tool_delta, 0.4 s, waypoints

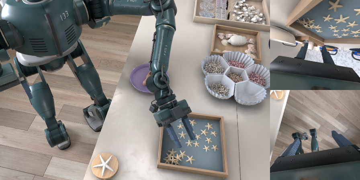R -371 578 433, 0 100 0, -84 0 -54, 110. L 163 712 383, 43 54 -72, 86 0 51, 46. Camera 797, 0 77 64, 100 0 0

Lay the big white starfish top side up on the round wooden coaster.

R500500500 L496497408500526501505
